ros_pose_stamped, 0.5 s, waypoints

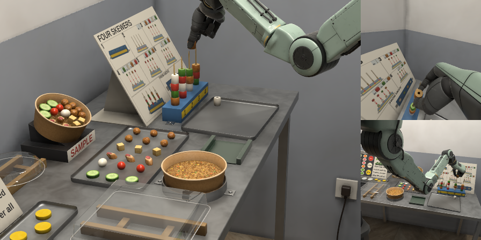R 841 34 206, 36 23 -90, 53 -85 -1, 8, tips 20 37 148, 21 76 150, 9 53 77, -13 51 68. Base. Camera -542 1154 672, 73 -56 -38, -62 -79 -2
pose: {position: {x: 0.8408, y: 0.0342, z: 0.2056}, orientation: {x: -0.939, y: -0.267, z: -0.209, w: 0.062}}
gripper: {position: 0.0083}
thumb: {thumb_x: 0.0195, thumb_y: 0.0371, thumb_z: 0.1482}
index: {index_x: 0.0208, index_y: 0.0757, index_z: 0.1496}
middle: {middle_x: 0.0085, middle_y: 0.0534, middle_z: 0.0766}
ring: {ring_x: -0.0133, ring_y: 0.0508, ring_z: 0.0679}
base: {forward: 0.0000, left: 0.0000, turn_left: 0.000}

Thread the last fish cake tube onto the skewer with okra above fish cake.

pose: {position: {x: 0.8481, y: 0.0396, z: 0.1719}, orientation: {x: -0.939, y: -0.267, z: -0.208, w: 0.062}}
gripper: {position: 0.0000}
thumb: {thumb_x: 0.0217, thumb_y: 0.0505, thumb_z: 0.1448}
index: {index_x: 0.0225, index_y: 0.0623, index_z: 0.1452}
middle: {middle_x: 0.0085, middle_y: 0.0534, middle_z: 0.0765}
ring: {ring_x: -0.0133, ring_y: 0.0509, ring_z: 0.0679}
